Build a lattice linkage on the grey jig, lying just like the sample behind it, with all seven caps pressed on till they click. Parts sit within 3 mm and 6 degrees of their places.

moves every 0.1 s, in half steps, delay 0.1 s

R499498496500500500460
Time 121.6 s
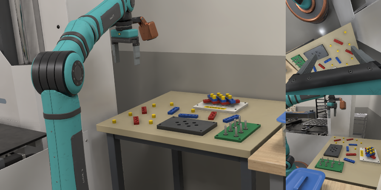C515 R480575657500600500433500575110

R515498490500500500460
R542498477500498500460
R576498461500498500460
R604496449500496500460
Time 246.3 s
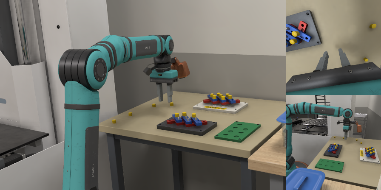C515 R514622682500600499419501559034

R457500644
R455504641
R457516635
R460532624
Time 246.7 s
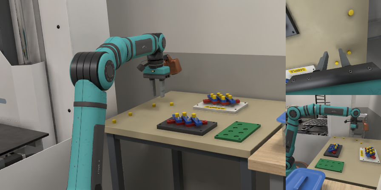C515 R507622705501600499419501559034

R471548594
R481554559
R490542526
hold
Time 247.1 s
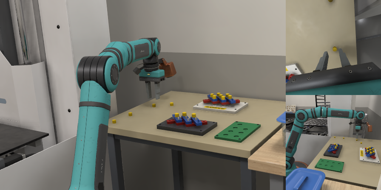C515 R502629720500600499419501559034

hold
hold
hold
R502512499
R502524499
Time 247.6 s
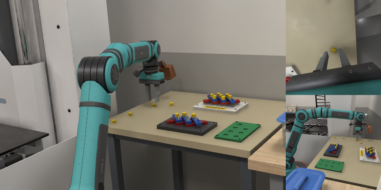C515 R502632721500600500419500559034

R502532499
R501528498
hold
hold
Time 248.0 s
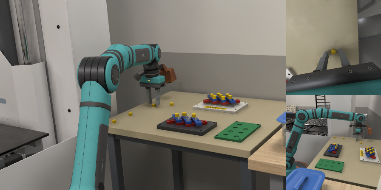C515 R502636721500600500419500559034

R501500498
R501498498502500501466
hold
hold
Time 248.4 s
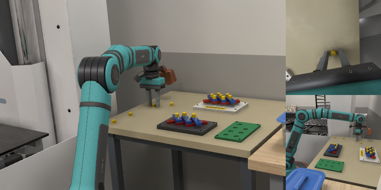C515 R502637721500600500419500559024

hold
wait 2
R502466494
R503434488
R514406465
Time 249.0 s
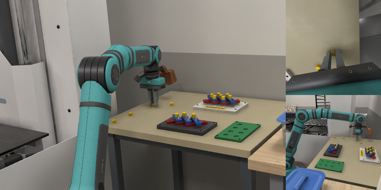C515 R502637721500600500419500559015

R527400435
R542420404
R551446381
R557474368
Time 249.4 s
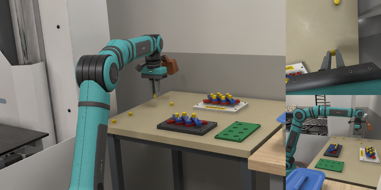C515 R506623713500600501419499559015

R560488363
R561494361
R561496361
R561498361
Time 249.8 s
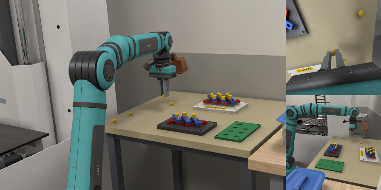C515 R515620693500600501419499559015

R561498359
R561498359
R561496359
R561498361
